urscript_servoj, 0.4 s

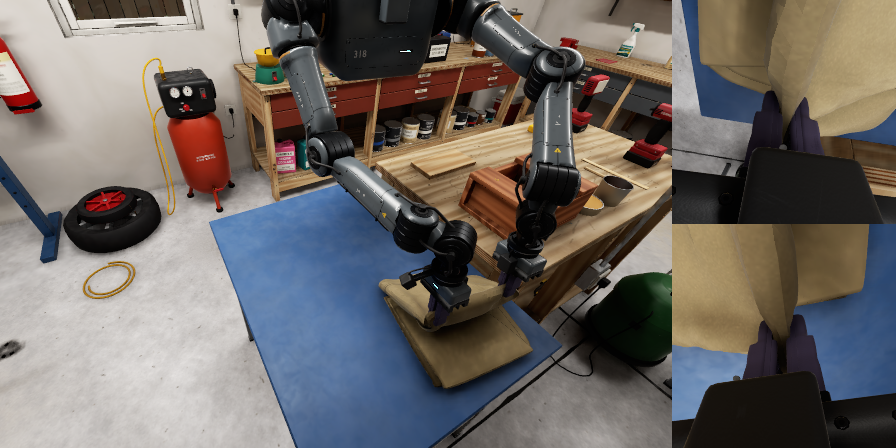R joints 34 -5 -17 56 -25 -82 -50, 613 -81 135, 14 1 -99, 99 3 14, 10. L joints 77 10 -113 53 -57 -2 48, 608 127 136, 14 1 -99, -99 -3 -14, 9. Torso joints 596. Base. Camera 882 -456 747, -69 30 -66, 36 93 4
servoj([0.5915, -0.0804, -0.2887, 0.9841, -0.4305, -1.4248, -0.8810]) # right
rq_move(228) # right
servoj([1.3437, 0.1812, -1.9740, 0.9239, -0.9902, -0.0301, 0.8423]) # left
rq_move(231) # left
set_torso([0.596])
set_base([0.000, 0.000, 0.0000])

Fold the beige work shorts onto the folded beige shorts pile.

servoj([0.5840, -0.0975, -0.2473, 1.0675, -0.4531, -1.5125, -0.8839]) # right
rq_move(240) # right
servoj([1.3970, 0.2158, -1.9555, 1.0061, -1.0351, -0.0372, 0.8735]) # left
rq_move(243) # left
set_torso([0.568])
